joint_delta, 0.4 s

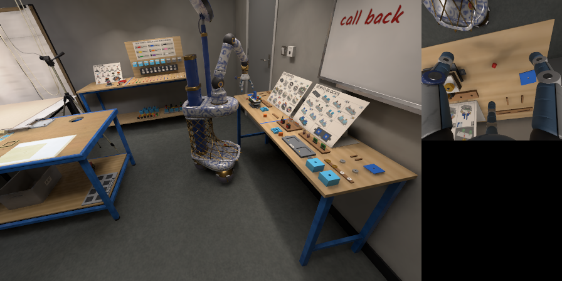R joints -37 17 21 120 -9 44 -7, 275 315 842, 0 1 -100, 33 94 1, 142, tips 0 -80 147, 69 40 148, -69 40 147. Torso joints 429. Base. Camera 366 -1544 1392, -23 82 -53, 97 21 -9

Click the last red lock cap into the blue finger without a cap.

R509506512499492498445485t500511499i493496499m507496499 B500500500
